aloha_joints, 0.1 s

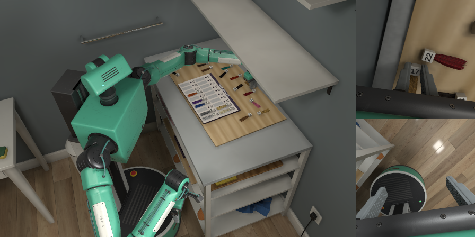R joints 47 51 -42 132 77 -116 67, 425 -253 104, 1 -1 -100, -1 -100 1, 110. L joints 59 66 -57 65 75 -85 -48, 615 664 24, 6 4 -100, -69 -72 -7, 18. Torso joints 547. Base. Camera 689 -875 1389, -24 64 -73, 96 28 -7
[1.035, 1.144, -0.988, 1.132, 1.303, -1.489, -0.834, 0.17, 0.813, 0.895, -0.725, 2.306, 1.341, -2.017, 1.170, 1.00, 0.547, 0.000, 0.000, 0.000]

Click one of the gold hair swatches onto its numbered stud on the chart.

[1.033, 1.145, -0.988, 1.134, 1.303, -1.487, -0.831, 0.00, 0.813, 0.895, -0.725, 2.306, 1.341, -2.017, 1.170, 1.00, 0.547, 0.000, 0.000, 0.000]
